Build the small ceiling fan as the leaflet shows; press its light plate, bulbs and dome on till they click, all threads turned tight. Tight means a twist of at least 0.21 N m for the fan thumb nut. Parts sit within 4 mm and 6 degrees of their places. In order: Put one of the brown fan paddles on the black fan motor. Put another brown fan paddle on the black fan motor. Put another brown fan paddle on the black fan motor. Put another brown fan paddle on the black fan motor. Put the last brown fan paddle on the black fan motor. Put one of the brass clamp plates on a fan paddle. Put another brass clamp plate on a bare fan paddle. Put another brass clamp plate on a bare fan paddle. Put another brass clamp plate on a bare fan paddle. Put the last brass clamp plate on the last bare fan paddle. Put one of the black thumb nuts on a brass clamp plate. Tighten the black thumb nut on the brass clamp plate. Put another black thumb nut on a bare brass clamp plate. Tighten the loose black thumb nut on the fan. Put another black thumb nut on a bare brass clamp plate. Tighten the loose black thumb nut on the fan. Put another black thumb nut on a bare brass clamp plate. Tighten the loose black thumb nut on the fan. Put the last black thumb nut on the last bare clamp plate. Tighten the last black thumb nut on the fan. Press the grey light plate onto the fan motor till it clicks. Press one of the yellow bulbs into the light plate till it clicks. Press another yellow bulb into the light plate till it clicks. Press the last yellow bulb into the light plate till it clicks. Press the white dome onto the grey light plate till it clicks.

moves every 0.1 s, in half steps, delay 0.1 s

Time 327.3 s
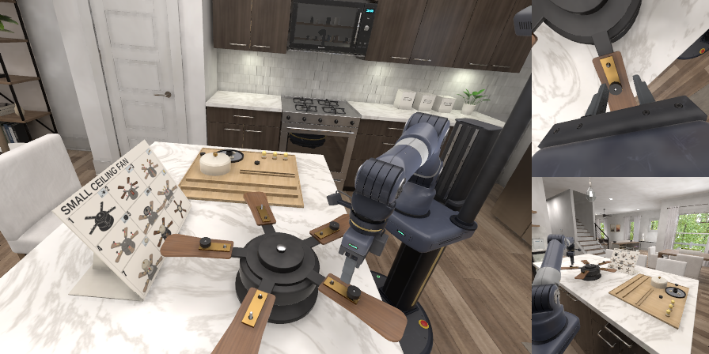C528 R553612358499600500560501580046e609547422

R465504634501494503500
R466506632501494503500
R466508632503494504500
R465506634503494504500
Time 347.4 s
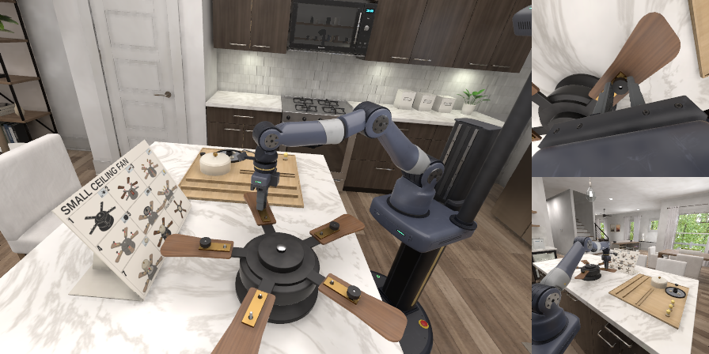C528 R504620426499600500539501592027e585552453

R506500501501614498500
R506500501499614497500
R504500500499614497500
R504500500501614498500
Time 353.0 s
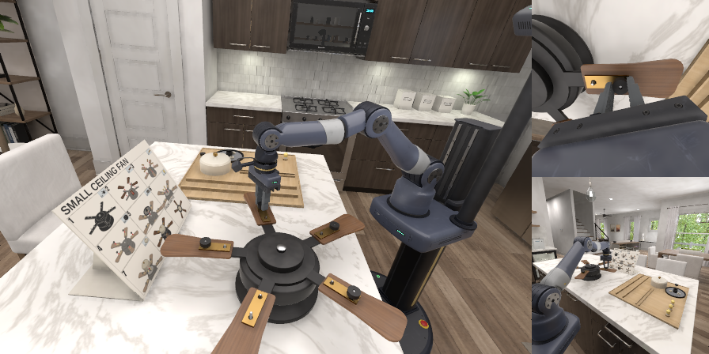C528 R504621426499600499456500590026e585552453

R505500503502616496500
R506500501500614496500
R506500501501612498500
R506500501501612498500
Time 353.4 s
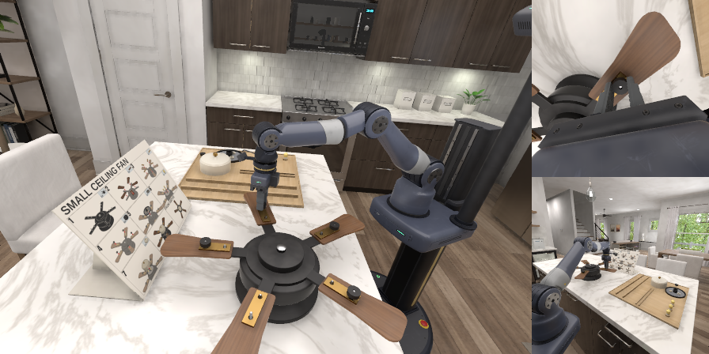C528 R504621426499600500539501592026e585552453

R506500501501616498500
R506500501501614498500
R504500500501612498500
R504500500501614498500
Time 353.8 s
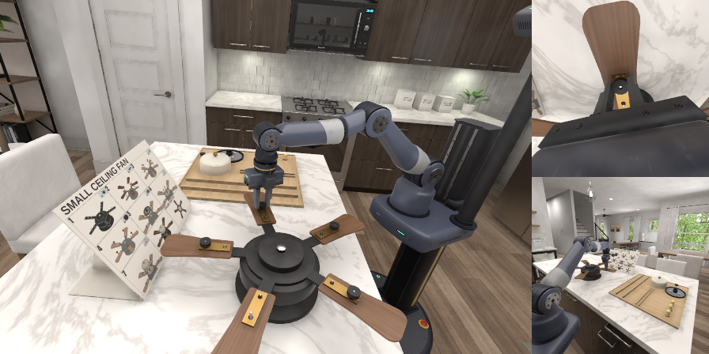C528 R504621427499600500595501531026e585552453

R504500500499614497500
R504500500499614497500
R503500499501612498500
R503500499501598498500
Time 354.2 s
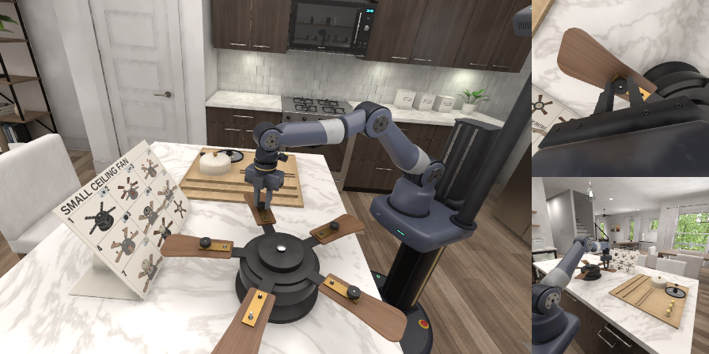C528 R504621426499600500586501449026e585552453

R503500499498578499500
R503500499498544499500
R503500499498516499500
hold
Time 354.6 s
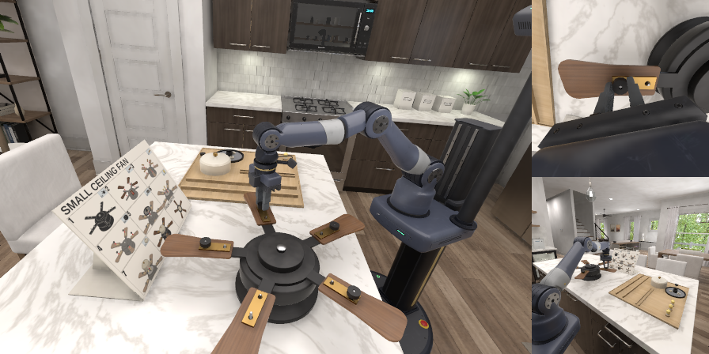C528 R504621426500600500553500415026e585552453

hold
R502500501498468499511
R502500501498434499500
R502500501498410499500
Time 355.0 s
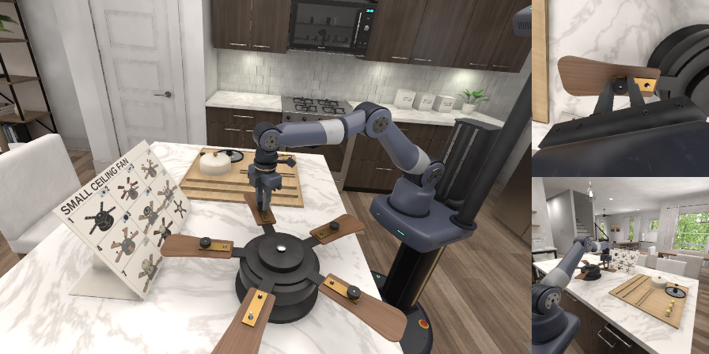C528 R504621426500600500566500425031e585552453

R502498501498394499500
R502498501499388502500
R502498501499386502500
R502496501498386499500
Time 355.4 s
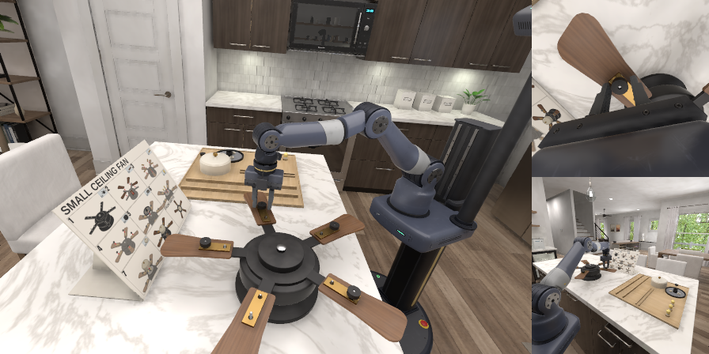C528 R505621426500600500600500493037e585552453

R501498503498384499500
R501500503499386502500
R504498502499386502500
R502498501500384500500
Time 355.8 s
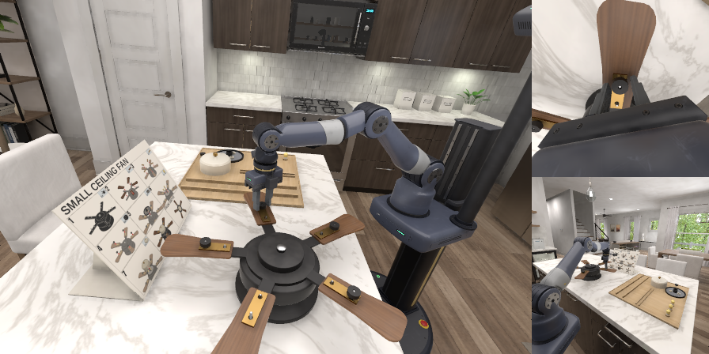C528 R504621426500600500571500571037e585552453

R502498501500384500500
R502498501498386499500
R502498501498386499500
R501500503499386502500
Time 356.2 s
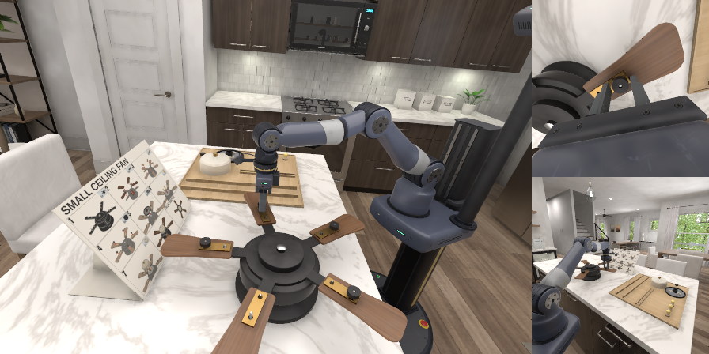C528 R505621426500600500493500600037e585552453

R502500501499384502500
R502498501500386500500
R502498501500386500500
R502498501499386502500
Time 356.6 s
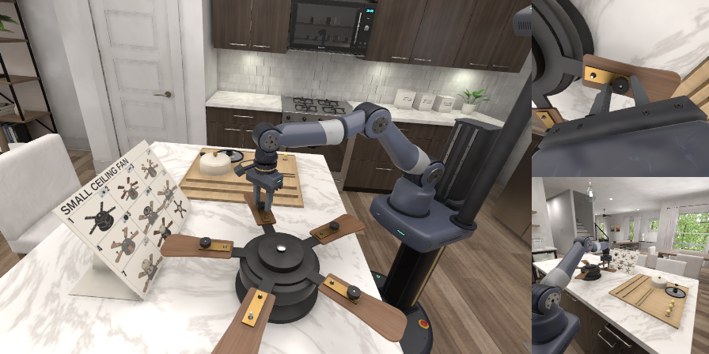C528 R504621426500600500420500560037e585552453

R504498502497386501500
R503498504500386500500
R501498503500386500500
R502498501500384500500
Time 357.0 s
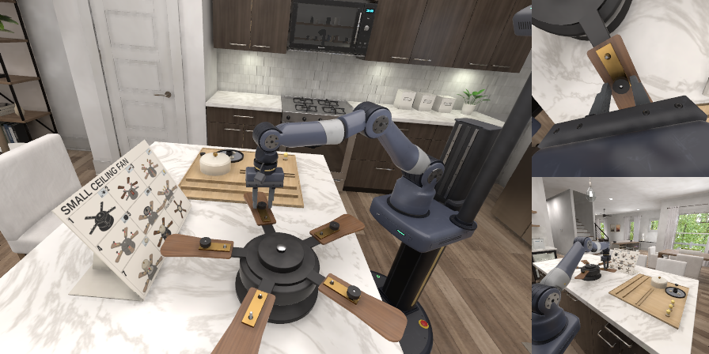C528 R505621426500600500402500478037e585552453

R502498501499384502500
R502498501497384501500
R502498501498390499500
R501500503500402500500
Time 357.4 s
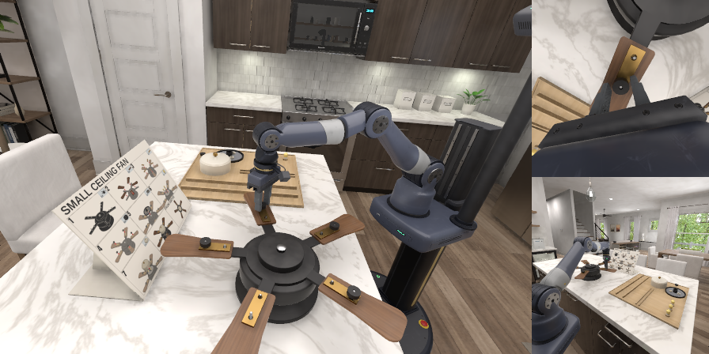C528 R505621426500600499453500412037e585552453

R502498501499428502481
R502498501500486500500
R502498501500546500500
R502500501500586500500
